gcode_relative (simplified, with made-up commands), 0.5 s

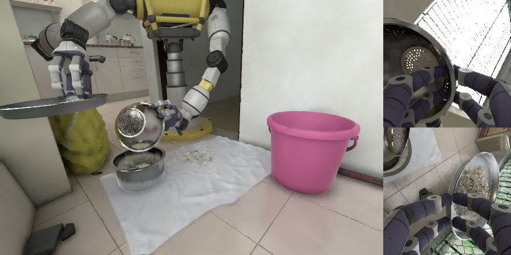R 681 -595 431, 68 -5 -73, 73 -5 68, 0, tips 30 -3 232, 29 23 231, -29 22 231, -29 -4 232. L 607 -295 317, 70 -56 44, 26 77 58, 0, tips 29 14 234, 29 -9 233, -29 -13 233, -29 10 233. Camera 1431 -434 513, -88 34 -32, 37 93 -5

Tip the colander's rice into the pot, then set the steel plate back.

T1 G91 G1 X1.1 Y0.3 Z0.0
T2 G91 G1 X56.6 Y51.8 Z16.1 A-19.5 B12.9 C-7.4 S0.0
